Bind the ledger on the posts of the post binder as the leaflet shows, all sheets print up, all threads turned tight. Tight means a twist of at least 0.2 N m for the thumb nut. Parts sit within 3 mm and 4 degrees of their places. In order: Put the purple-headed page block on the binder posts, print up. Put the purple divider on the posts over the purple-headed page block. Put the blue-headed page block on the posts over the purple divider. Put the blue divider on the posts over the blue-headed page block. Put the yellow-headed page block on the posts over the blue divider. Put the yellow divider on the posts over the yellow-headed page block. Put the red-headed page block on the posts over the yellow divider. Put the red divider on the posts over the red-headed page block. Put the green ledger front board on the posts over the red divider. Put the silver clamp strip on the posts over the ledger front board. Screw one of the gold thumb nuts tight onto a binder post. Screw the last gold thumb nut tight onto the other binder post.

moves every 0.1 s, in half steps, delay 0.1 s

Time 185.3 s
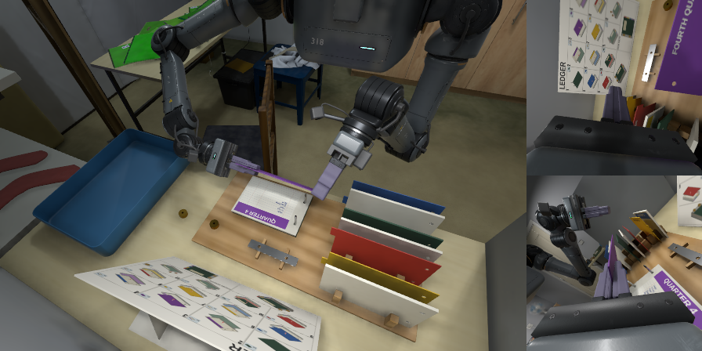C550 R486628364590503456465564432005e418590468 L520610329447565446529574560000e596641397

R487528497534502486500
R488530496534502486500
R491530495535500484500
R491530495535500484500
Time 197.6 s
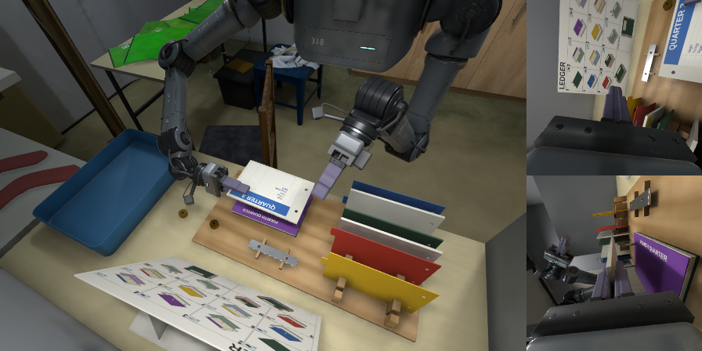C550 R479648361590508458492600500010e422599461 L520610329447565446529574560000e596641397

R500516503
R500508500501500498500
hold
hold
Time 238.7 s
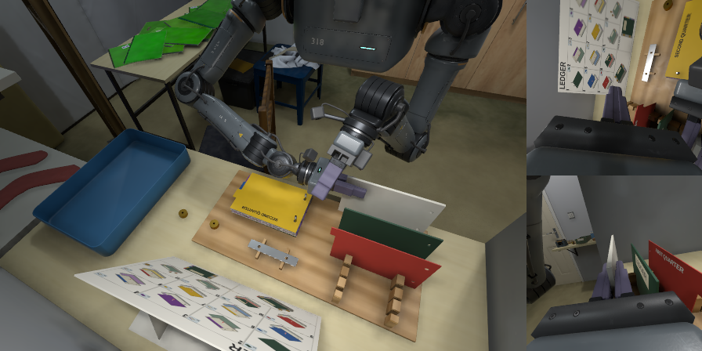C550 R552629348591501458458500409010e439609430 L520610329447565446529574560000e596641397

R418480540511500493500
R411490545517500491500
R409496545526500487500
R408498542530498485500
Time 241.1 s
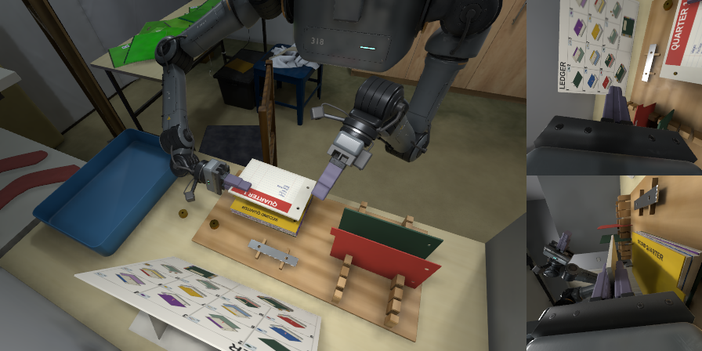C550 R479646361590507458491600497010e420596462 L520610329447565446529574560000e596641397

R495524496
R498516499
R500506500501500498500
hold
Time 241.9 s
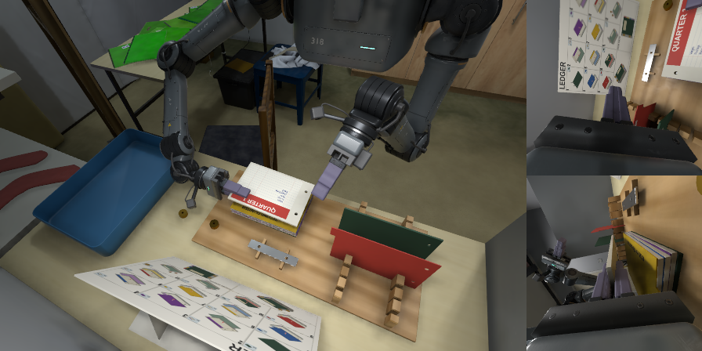C550 R479652361591508458493600503010e422598458 L520610329447565446529574560000e596641397

R500520500
R500520500500500500500
R501518498500500503500
R501508498502500507500
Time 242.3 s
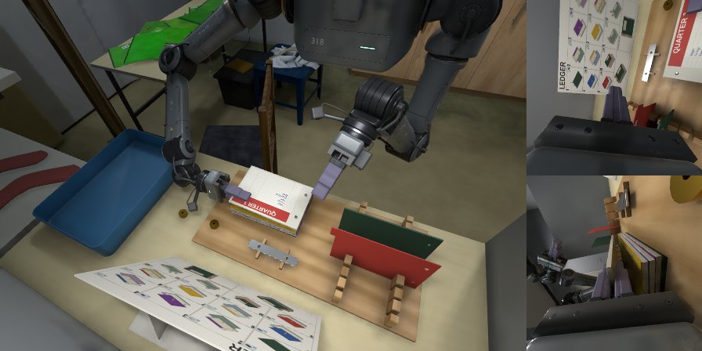C550 R479656361591508458493600503010e423600457 L520610329447565446529574560000e596641397

R500500500505500509500
hold
hold
hold
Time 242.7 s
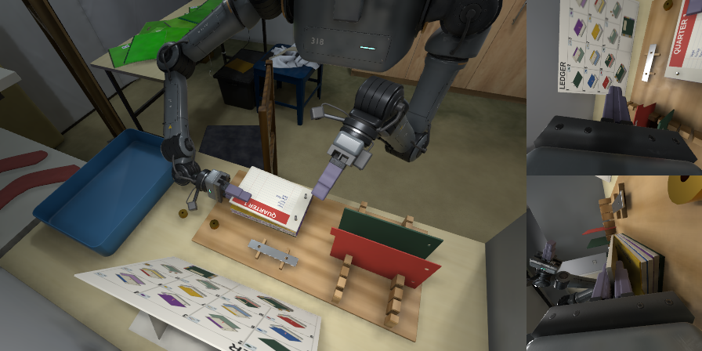C550 R479657361590514458488599506010e422598457 L520610329447565446529574560000e596641397

R501500498500500500517
hold
R500500500
hold
hold
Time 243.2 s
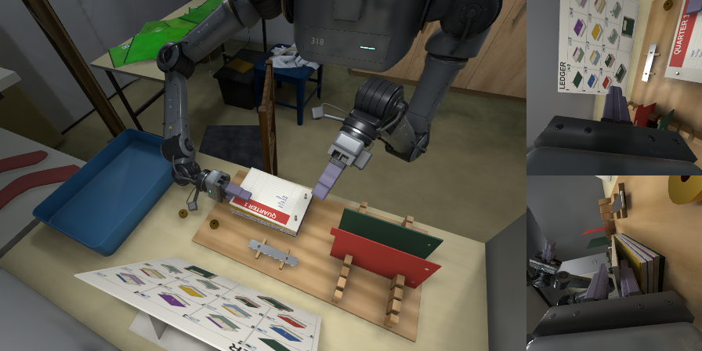C550 R479657361590514459488599506027e422598457 L520610329447565446529574560000e596641397

hold
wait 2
R489500504502500504500
R477500510504500511500
R461498517508502519500
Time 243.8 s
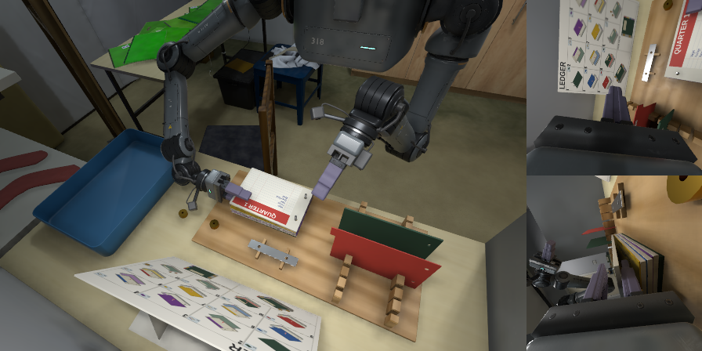C550 R478657361590515459487599506027e422597457 L520610329447565446529574560000e596641397

R449496523511502524500
R451484523506500525500
R465470516495498522500
R492462501485496516500
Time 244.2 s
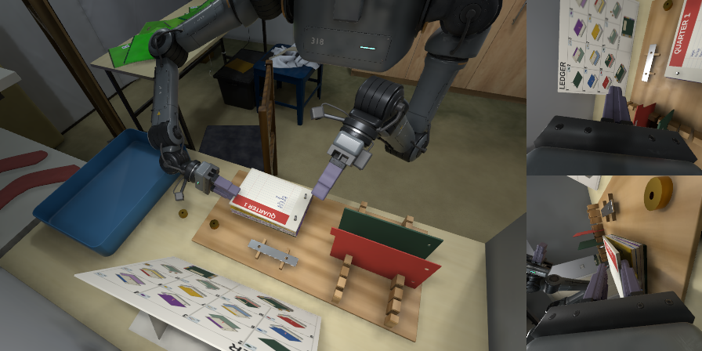C550 R469655365586532459471595512027e417588462 L520610329447565446529574560000e596641397

R516460487473494512492
R534466473467492510500
R543474468467492510500
R546478467465494508500
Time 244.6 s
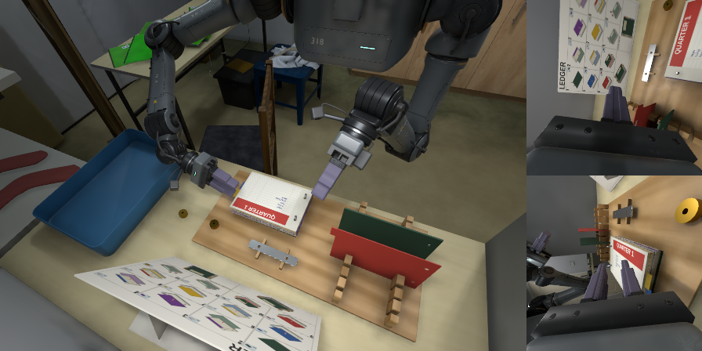C550 R470647363584533457461592493027e416585464 L520610329447565446529574560000e596641397

R544478466465494508500
R546478467465494508500
R544478466465494508500
R545482469465494508500e505506471
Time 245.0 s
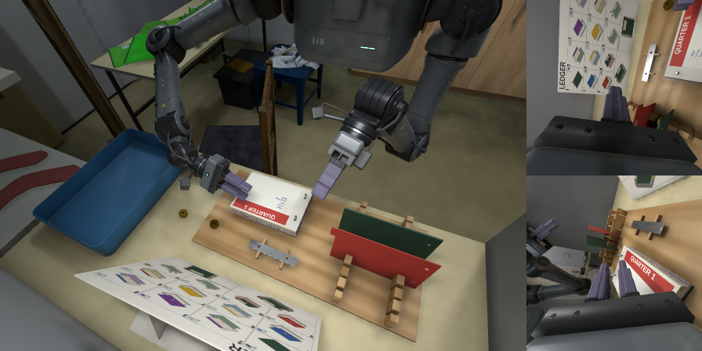C550 R481642356584527453455584468019e417588460 L520610329447565446529574560000e596641397

R543486468465494508500e508510471
R542492469465492508500
R542498469465492508500
R540500468465494508500
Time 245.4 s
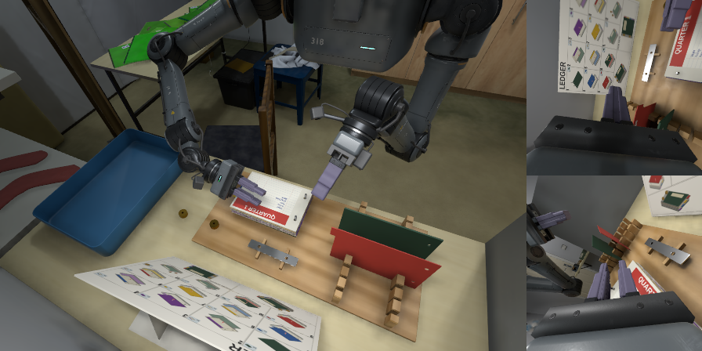C550 R490639349585519452453569444019e419590453 L520610329447565446529574560000e596641397

R541500471467494510500
R541500471467494510500
R540498468465494508500
R540500468465494508500
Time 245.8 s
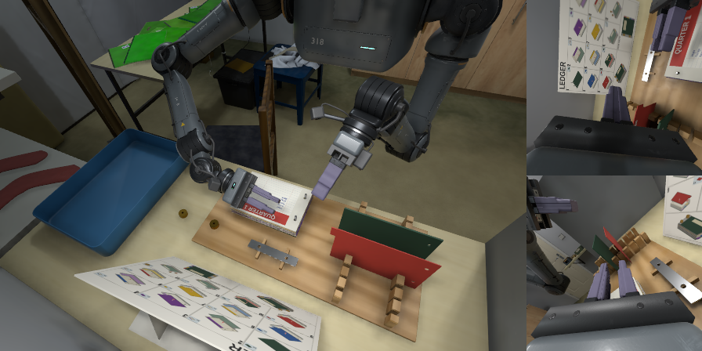C550 R500639342587512452452548426019e423595445 L520610329447565446529574560000e596641397

R541500471465494508500
R542500472465494508500
R545502469468494508500
R553508468471494508500
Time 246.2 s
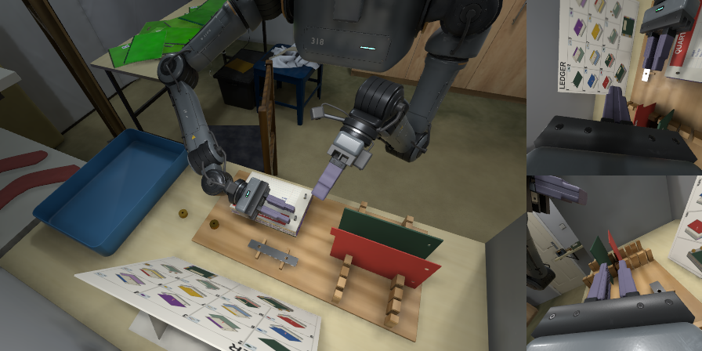C550 R509639335589505454454523414019e428599437 L520610329447565446529574560000e596641397

R559514470474494507500
R551512477478496505500
R536508483486498504500
R516506492493500502500
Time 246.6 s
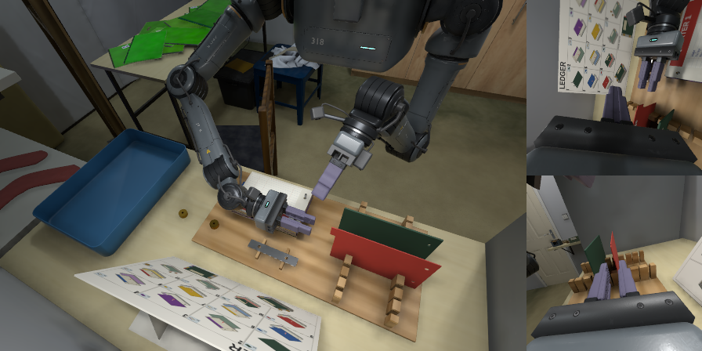C550 R521641329591500458458503409019e437602427 L520610329447565446529574560000e596641397

R504502498
hold
hold
R521500489
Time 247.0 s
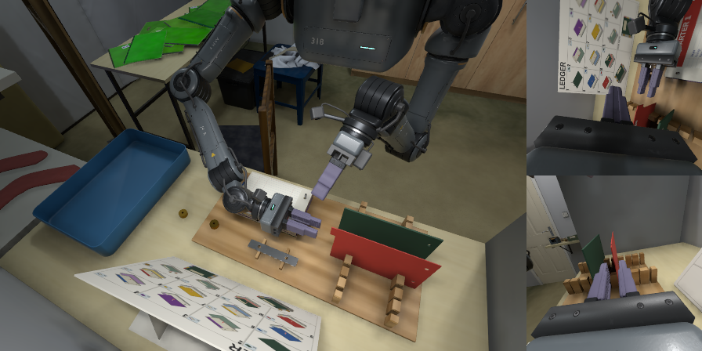C550 R523642328591500458458499409019e438603425 L520610329447565446529574560000e596641397

R545500479
R569498468
R578500462
R570500466
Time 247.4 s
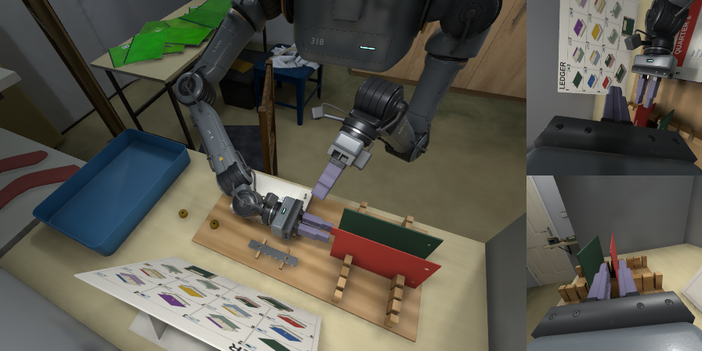C550 R532642324591500458458500409019e444605420 L520610329447565446529574560000e596641397

R553500475
R527500488
hold
hold
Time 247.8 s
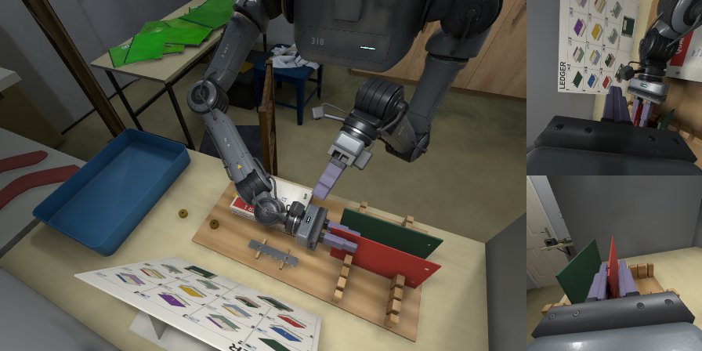C550 R544642318591500458458500409019e452607414 L520610329447565446529574560000e596641397

R499500502500500500481
R501500498
hold
hold
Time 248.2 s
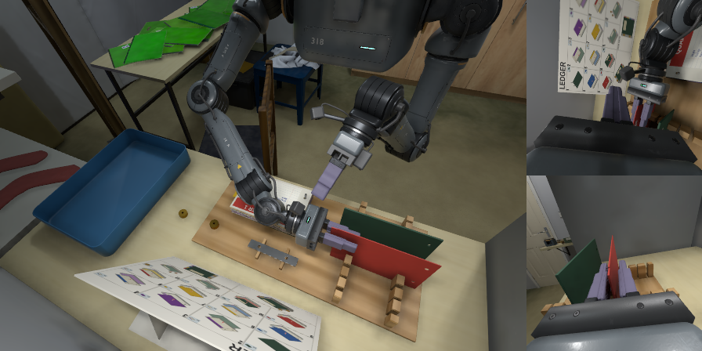C550 R544642318591500458458500409019e452607414 L520610329447565446529574560000e596641397

hold
hold
hold
hold
R496484502
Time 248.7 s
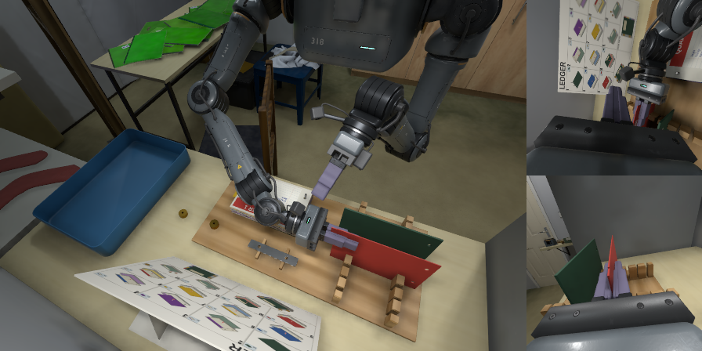C550 R544642318591500458458500409006e452607414 L520610329447565446529574560000e596641397

R492466504
R482444506
R472432513
R451442523501500498500
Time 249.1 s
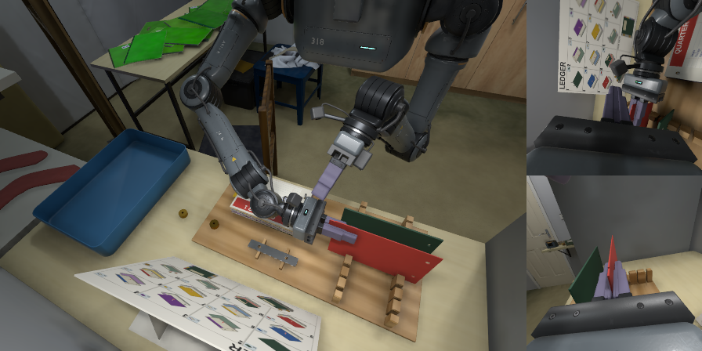C550 R541633319591500458458500409006e448603415 L520610329447565446529574560000e596641397

R431464532504500498500
R418482540508498496500
R410492543513498493500
R407496544517500491500
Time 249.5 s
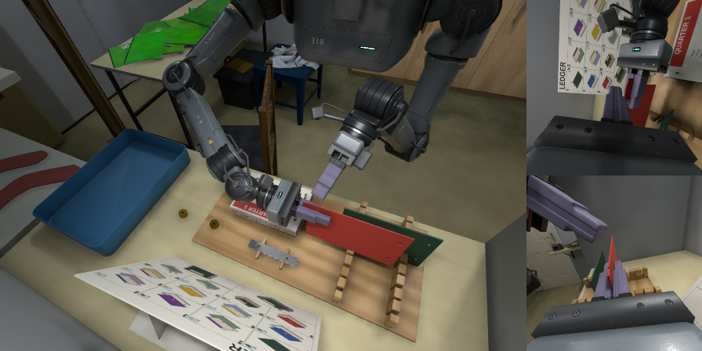C550 R525626327591501458458505409006e435597424 L520610329447565446529574560000e596641397

R407498544519500489500
R407498544521500489500
R407498544521500489500
R415500543521500489500
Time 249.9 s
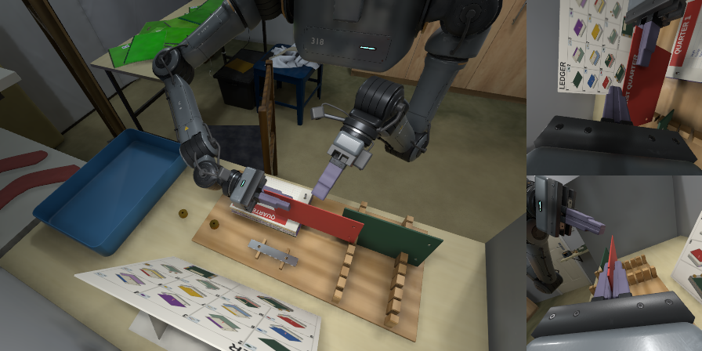C550 R504625337590500457458523412006e425594438 L520610329447565446529574560000e596641397

R428504540524500489500
R446508534530500488500
R461510530533500488500
R469512529533502488500
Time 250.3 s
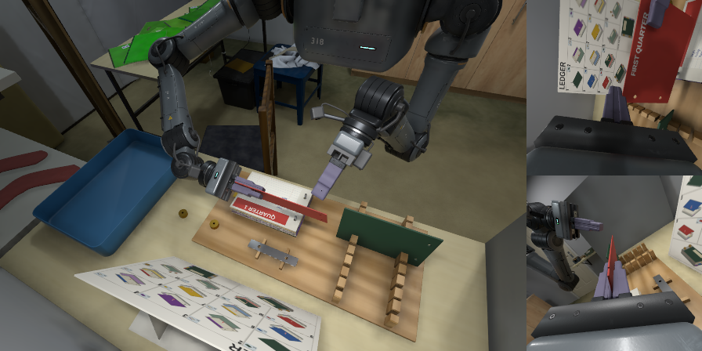C550 R490626345590501457461544419006e420591449 L520610329447565446529574560000e596641397

R471514528534502486500
R472514529534502486500
R473514527533502488500
R479520524534502486500
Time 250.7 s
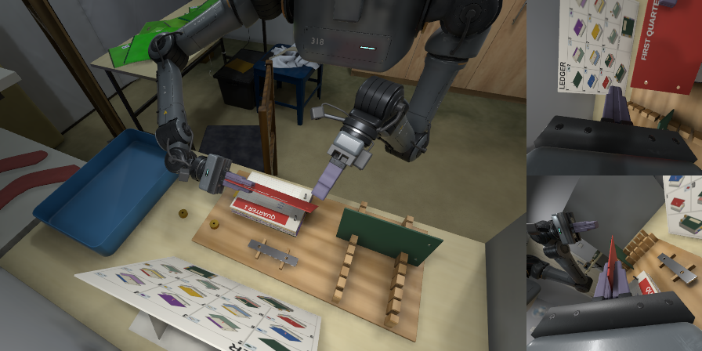C550 R483629351590504456465567434006e419591456 L520610329447565446529574560000e596641397

R486524517534502486500
R493528515534500486500
R494528513534500486500
R496530512534502486500
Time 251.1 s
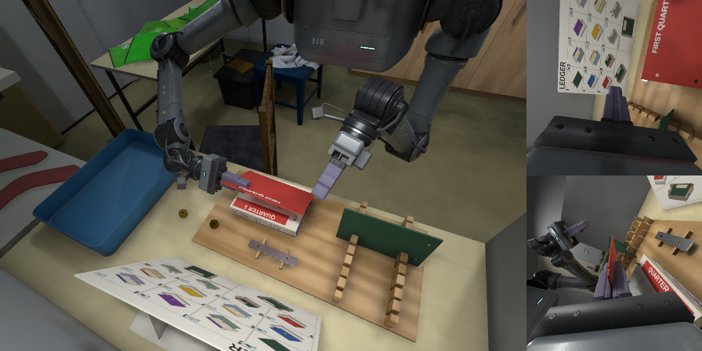C550 R480635356590506457473585455006e419591459 L520610329447565446529574560000e596641397

R496530512534502486500
R497530513534502486500
R497530513534502486500
R497530513533500488500
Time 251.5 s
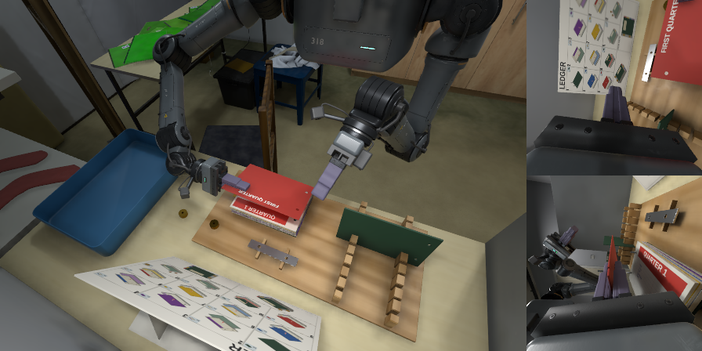C550 R479641358590507457482596480006e420594460 L520610329447565446529574560000e596641397

R496530512530500488500e502504497
R498530509524502489500e504506495
R498530506519502492500e505510497
R499524504511500496500
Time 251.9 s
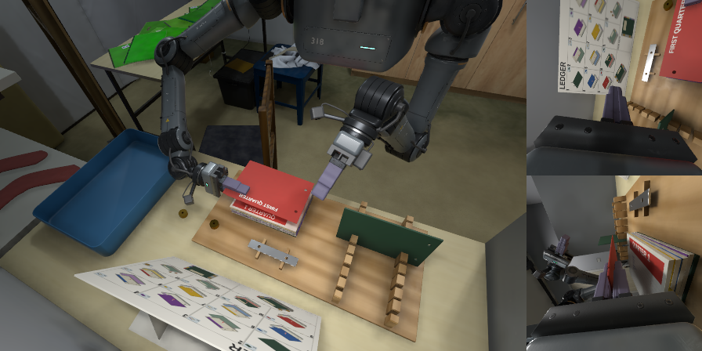C550 R479648361590508458491600501006e420595460 L520609329447565446529574560000e596641397

R500516500
hold
hold
hold
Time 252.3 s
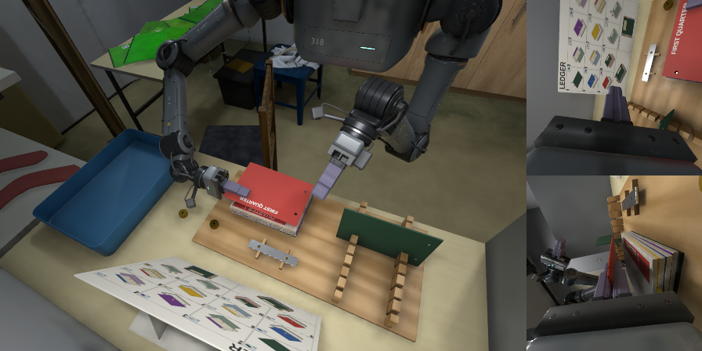C550 R479651361591509459492600504006e421597458 L520610329447565446529574560000e596641397

R502504501
R502508501500502500500
R502516501
R502520501
R502520501
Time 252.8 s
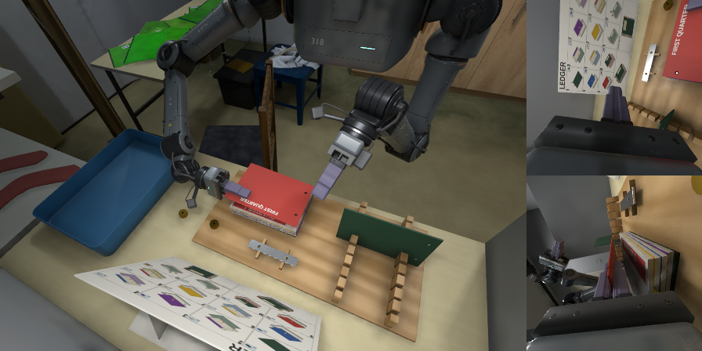C550 R479653361590509458492600504006e422598458 L520610329447565446529574560000e596641397

R500516500502502504500
R501504498504500508500
R500492500505500509500
hold
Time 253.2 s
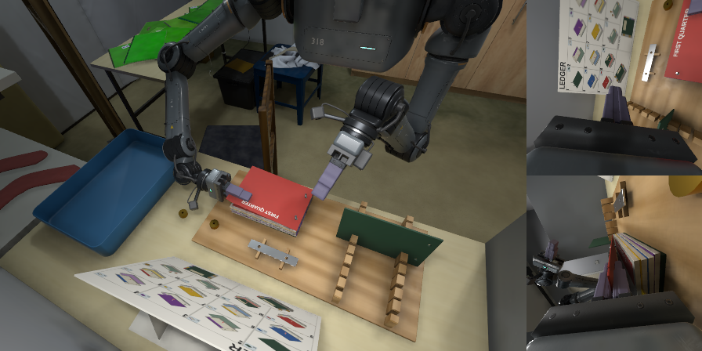C550 R479656361590512458489599505006e422598458 L520610329447565446529574560000e596641397

R500498500
hold
hold
R500500500500500500521
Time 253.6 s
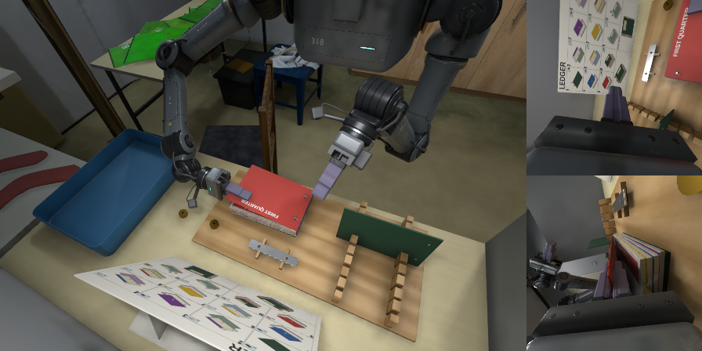C550 R479655361589515458487599507006e421597458 L520610329447565446529574560000e596641397

hold
hold
hold
hold
hold
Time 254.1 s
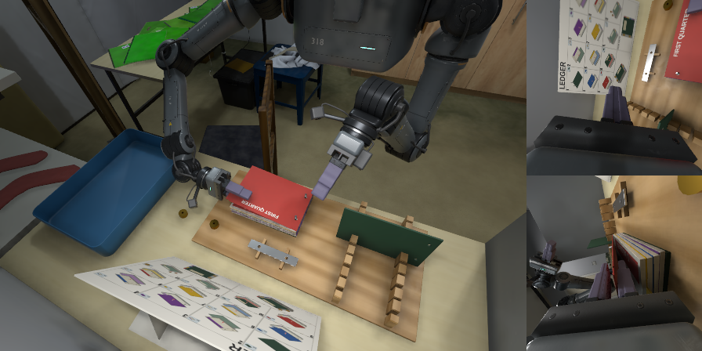C550 R479655361589515458486599507024e421597458 L520610329447565446529574560000e596641397

hold
hold
R488500506502500504500
R476498511504500511500
R458498518508500516500
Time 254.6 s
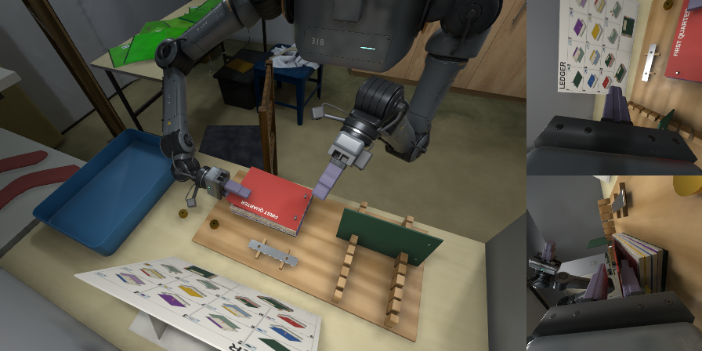C550 R478655362589517458484598508027e421596459 L520610329447565446529574560000e596641397

R446498524510498520500
R446494526507498521500
R451486523501500518500
R474470513490498515500
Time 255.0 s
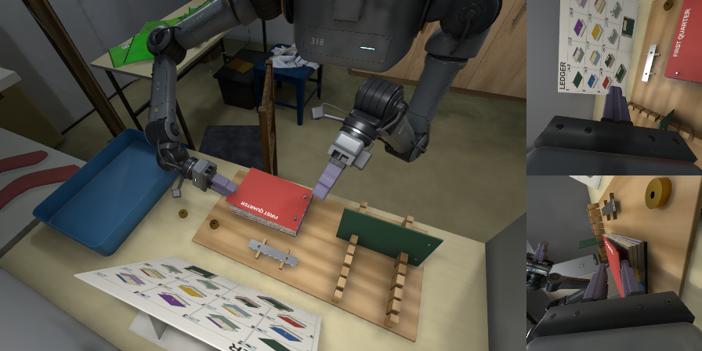C550 R466654367585532459470595512027e417588462 L520610329447565446529574560000e596641397

R500456500480494512492
R527462485471494511500
R547474479467494510500
R559480477465492508500
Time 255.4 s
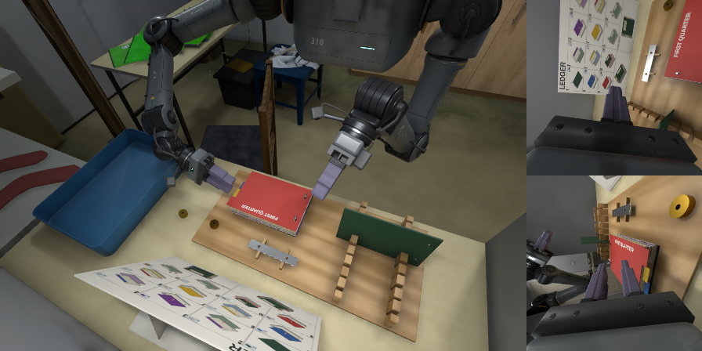C550 R468646366584533457461592495024e415583467 L519610329447565446529574560000e596641397

R558480475464492510500
R557478473464494510500
R558480475464494507500
R560484476464494507500
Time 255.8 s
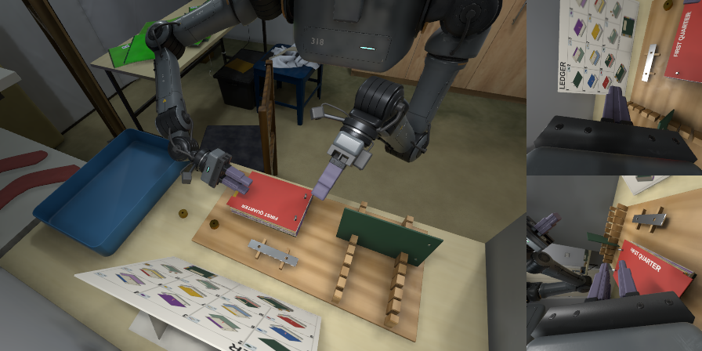C550 R481642361584527453456584468019e416586465 L520610329447565446529574560000e596641397

R557486476465494508500
R551490477464494510500
R549494480464492510500e508512471
R549498483465492508500
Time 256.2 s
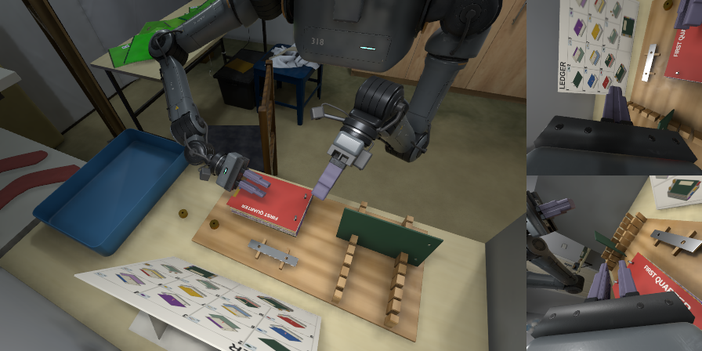C550 R494639355585519451453568445019e418590460 L520610329447565446529574560000e596641397

R549500480465494508500
R550502481464494510500
R548500482463494509500
R548500482465492508500
